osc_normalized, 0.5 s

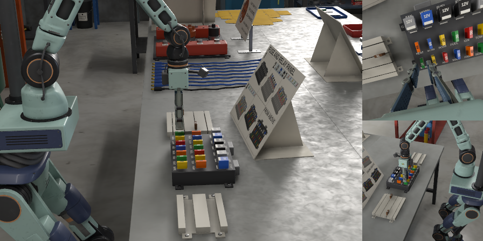R 427 96 902, 0 0 -100, 0 -100 0, 25. Base. Camera 387 -1618 1558, 2 93 -36, 100 -4 -3

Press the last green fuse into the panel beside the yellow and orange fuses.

[0.031, -0.263, 0.528, 0.008, 0.007, 0.004, -0.25, 0.000, 0.000, 0.000]
